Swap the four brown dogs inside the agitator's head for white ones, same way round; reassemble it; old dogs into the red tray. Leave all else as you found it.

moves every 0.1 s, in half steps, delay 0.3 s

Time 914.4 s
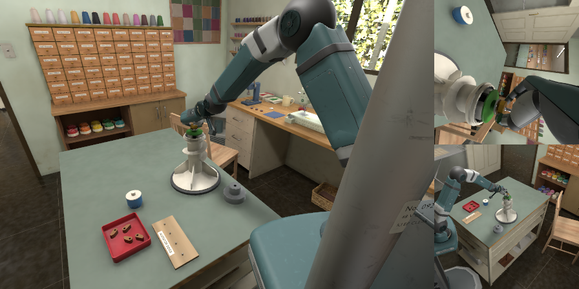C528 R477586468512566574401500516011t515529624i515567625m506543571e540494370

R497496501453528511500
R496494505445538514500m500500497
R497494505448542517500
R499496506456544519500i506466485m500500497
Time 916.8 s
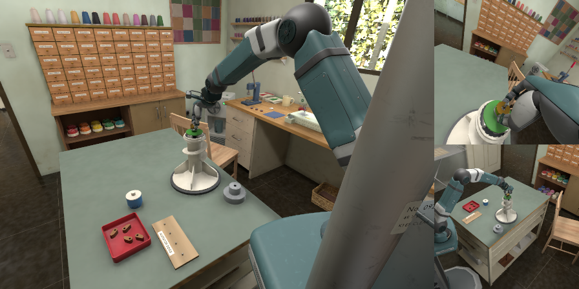C528 R477585468471596495482500598012t511529623i516567625m506545562e542497375

hold
R504502502
hold
hold
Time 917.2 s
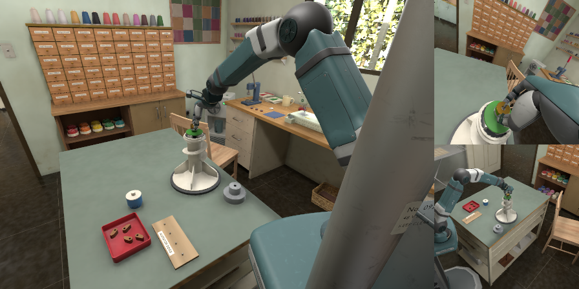C528 R477585468470595495483500599012t512529624i516567625m506545562e542497375

Rt508519494i502482494
Rt499500500i500499500
Rt500498500i500502500
Rt500496500i500504500
Rt502489500i500510500m500499503
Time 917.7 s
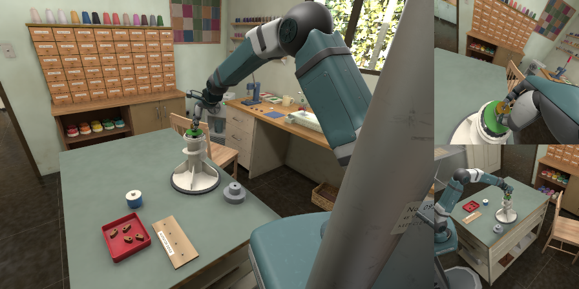C528 R477585468470595495483500599013t512528624i516567626m506545562e542497375

Rt503488500i500510499m500499506
Rt502493501i499504500
Rm500500506
R499496502502490492500t501501500m500500505
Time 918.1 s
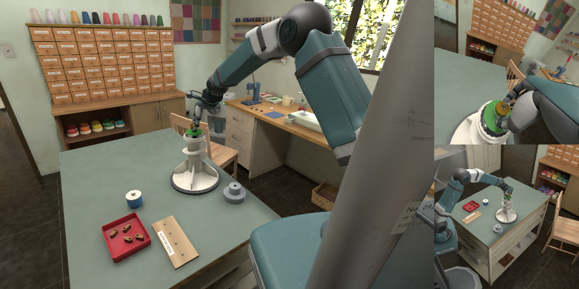C528 R478586468470595495484500599026t513519624i516576626m506544565e542497375

R496494500507472477500m500499505
R492496498509456467500
R492498498513448464500
R492500498516448466500m500500501
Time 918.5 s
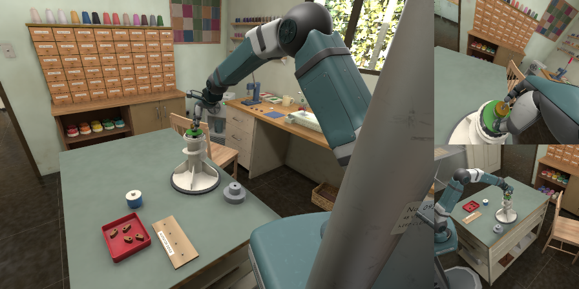C528 R478585468477597495476500597028t515517624i515576626m506544572e542498375

R493500497519448469500
R494500495523448471500
R494500493526448473500
R495500491531448472500
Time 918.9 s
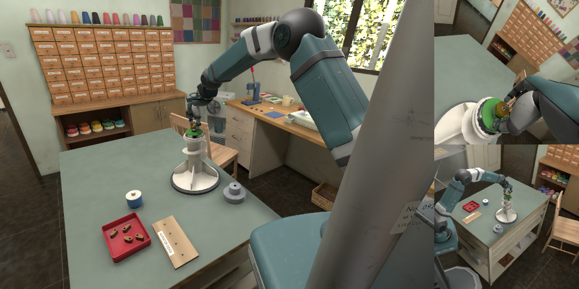C528 R477585468503600502442500582027t515518624i515576626m506543574e539499376

R498502490532448473500
R498502490538450476500
R500504491543452478500
R499502493536464484500
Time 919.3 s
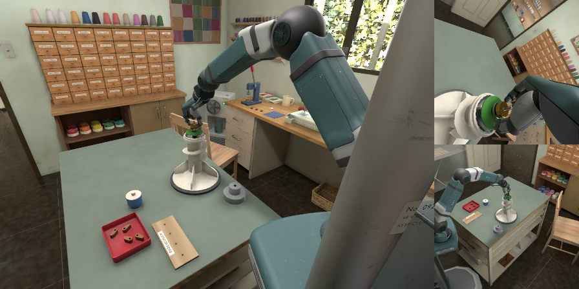C528 R477585467517595526417500555027t515518624i515576626m506543574e539498374

R500502496518482491500
hold
R500500500500500500500
hold
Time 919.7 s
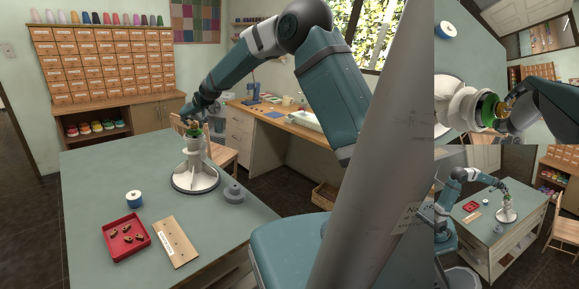C528 R477585467518584552405500532027t515518624i515576626m506543574e540495371

hold
Rt500504501i500494500
hold
Rt500504500i500494500
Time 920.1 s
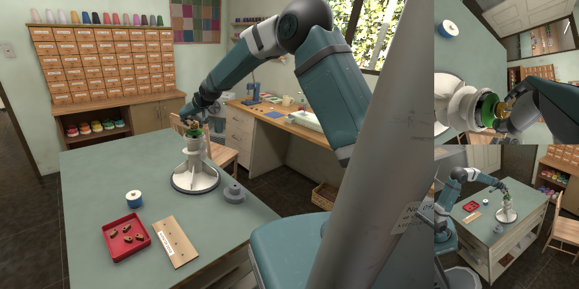C528 R477585467518584552405500532027t515518624i515576626m506543574e540495371

R502500501t500505500i500494500
Rt500506500i500494500
Rt500505500i500493500
Rt500505500i500499500
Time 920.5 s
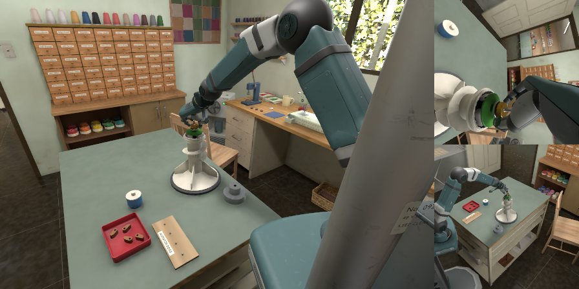C528 R477585467518584552405500532019t515522625i515570626m506543574e540495371

Rt500506499i501491498
Rt502520494i504477493m500500498
Rt503532487i506465485m500500497
Rt504536484i507462481m500500497
R501502498t503536484i506461481m500500497
R501502503489510506500i507461481m500500497
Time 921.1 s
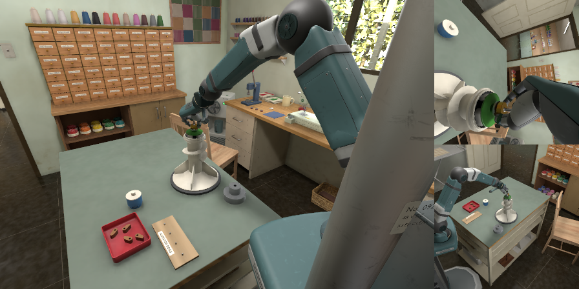C528 R477585467518584552405500532012t516528624i516567626m506543572e540495371

R501500507469530514500m500500497
R502498510457548522500m500500497
R504500511455556525500
R507500510460558528500t508537484i507463482m500500497
R509500509466558530500
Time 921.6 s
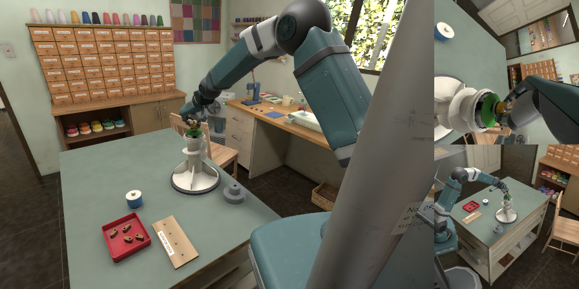C528 R476585467518591538411499545012t514528624i516566626m506544568e539497373

R509500509476548524500t513537484m500500497
R510500507487526514500
Rt518537484i506465483m500501498
hold
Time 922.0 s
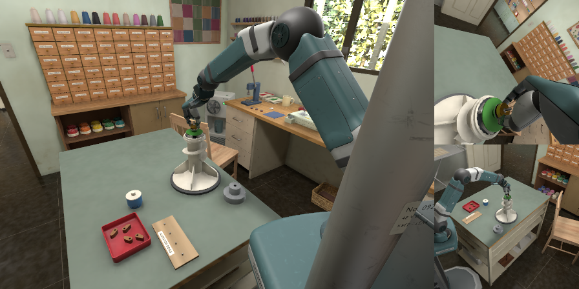C528 R476585467507600507435499576011t506528624i516564625m507544565e539499376

hold
Rt519537483
hold
Rt520538483
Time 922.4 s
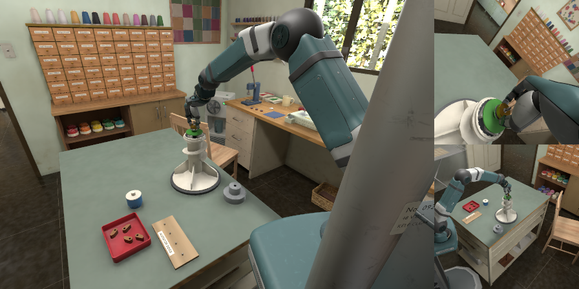C528 R476585468504600504440499580011t506528624i517564625m507545563e539499376

hold
R509502504497506501500
R509502504493514506500t520538482
R510502502490520511500
R510502502492522512500t521539482
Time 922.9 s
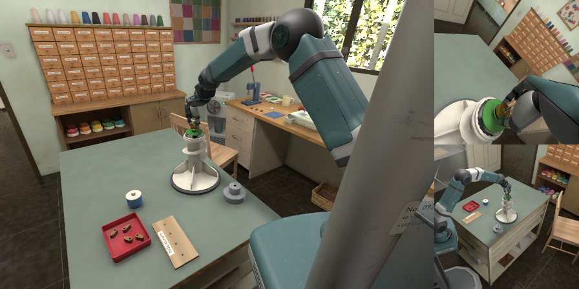C528 R476585468504600504440499580011t507528624i517564625m507545563e539499376

R508502502493518510500
R508502502
Rt522539482
hold
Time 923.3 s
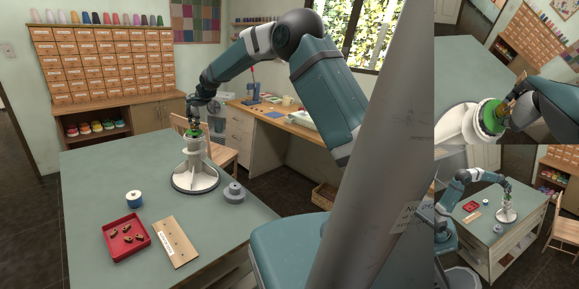C528 R476585468497600499450499587011t508528624i517565625m507545563e540499376

Rt523539481
hold
hold
R506502501497510505500i506465484
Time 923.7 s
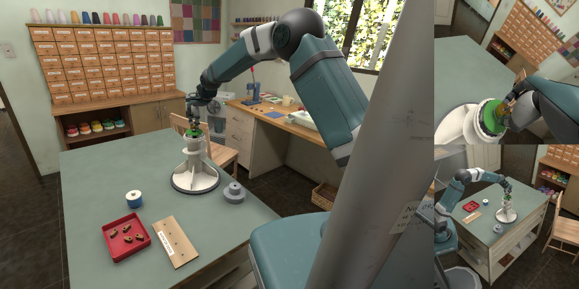C528 R476585468495600498452500588012t508528624i517565625m507545563e540499376

R508502502495518511500
R510502502493524514500
R510502502491522514500t520539481i507466485
R508502502494516508500
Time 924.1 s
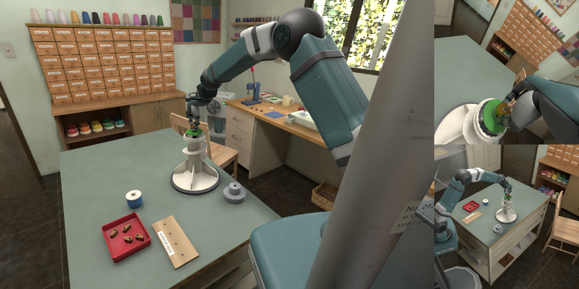C528 R476585468493600497455499589012t510528624i515565626m507545563e540499376

hold
R508502502499504502500
hold
hold
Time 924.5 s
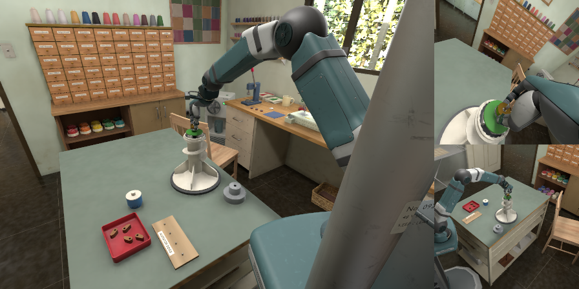C528 R476585468485599494465500594012t511528624i515566626m507545563e540499376

R508502502497510505500
R510504502494518513500
R510504502494524517500i507465484
R510504502495522515500
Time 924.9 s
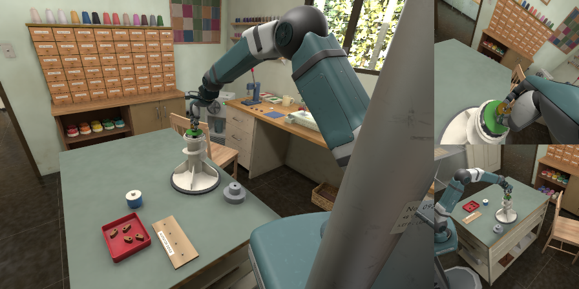C528 R476585468485599495466500594012t511528624i515566626m507545563e541498376

R510504502497516512500
hold
R508502502
hold
